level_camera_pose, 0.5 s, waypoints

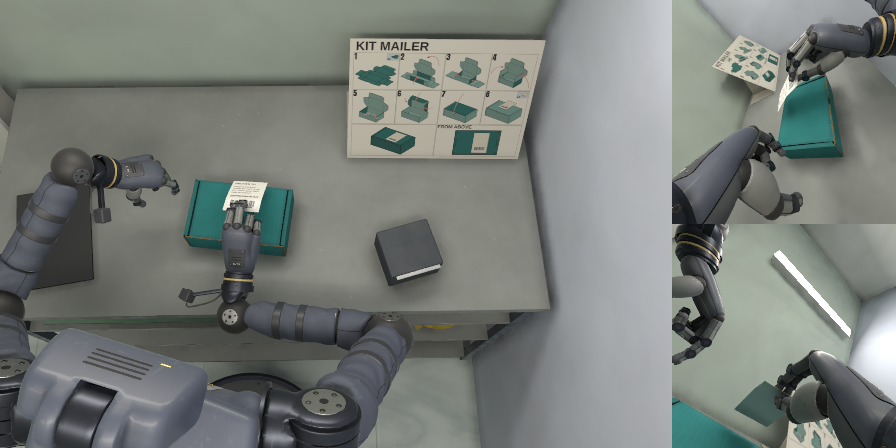R -187 1156 485, 8 34 94, 2 -94 34, 0, tips 15 42 123, 23 53 124, 6 54 124, -10 42 56, -22 42 51. L -370 1185 524, 0 100 0, -92 0 -40, 37, tips 15 -11 124, 15 -82 125, 6 -44 75, -10 -41 66, -21 -39 60. Base. Camera 1314, 1 93 36, 100 -1 0
R453789371508534594502406534000t500500500i500500500m500500500r500500500l500500500 L408796381500600500408500460037t500500500i500500500m500500500r500500500l500500500 B500500500

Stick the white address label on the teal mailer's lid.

R452799369507534594502406534000t501503499i500497499m500499500l501499501 L428794384496600499404496472037t500501500l500501500
